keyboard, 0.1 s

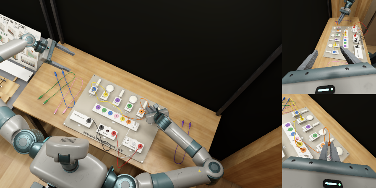R 223 1630 665, -22 75 62, 94 0 33, 11. L -256 1474 873, 80 59 -10, -12 0 -99, 99. Base. Camera 1751, 10 90 42, 99 -11 0

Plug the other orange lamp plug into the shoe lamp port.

R> a4 f11 x10
